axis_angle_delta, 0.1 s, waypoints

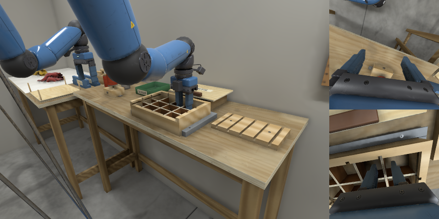R 533 -155 892, 0 0 -100, -20 -98 0, 36. L 467 344 982, 0 0 -100, 0 100 0, 94. Base. Camera -67 -489 1172, 75 54 -38, 56 -83 -6

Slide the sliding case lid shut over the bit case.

right position: 0.0 0.0 5.0; rotation: -0.30 -0.11 -0.95 0.3
left position: 0.0 0.0 0.0
base: 0.0 0.0 0.0
